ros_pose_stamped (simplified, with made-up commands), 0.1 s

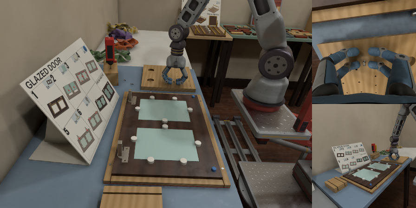R 680 -157 845, 0 5 -100, 100 -9 0, 18, tips 18 -17 131, 18 17 131, -18 17 131, -18 -17 131. Base. Camera 800 875 1356, -3 -85 -53, -100 0 5
pose: {position: {x: 0.6803, y: -0.1572, z: 0.8451}, orientation: {x: -0.737, y: -0.676, z: -0.019, w: 0.019}}
gripper: {position: 0.0177}
thumb: {thumb_x: 0.0184, thumb_y: -0.0171, thumb_z: 0.1307}
index: {index_x: 0.0184, index_y: 0.0166, index_z: 0.1306}
middle: {middle_x: -0.0184, middle_y: 0.0169, middle_z: 0.1306}
ring: {ring_x: -0.0184, ring_y: -0.0171, ring_z: 0.1309}
base: {forward: 0.0000, left: 0.0000, turn_left: 0.000}

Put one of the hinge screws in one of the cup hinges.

pose: {position: {x: 0.6805, y: -0.1563, z: 0.8401}, orientation: {x: -0.740, y: -0.673, z: -0.004, w: 0.004}}
gripper: {position: 0.0183}
thumb: {thumb_x: 0.0184, thumb_y: -0.0174, thumb_z: 0.1310}
index: {index_x: 0.0184, index_y: 0.0170, index_z: 0.1305}
middle: {middle_x: -0.0184, middle_y: 0.0171, middle_z: 0.1309}
ring: {ring_x: -0.0184, ring_y: -0.0168, ring_z: 0.1308}
base: {forward: 0.0000, left: 0.0001, turn_left: 0.000}
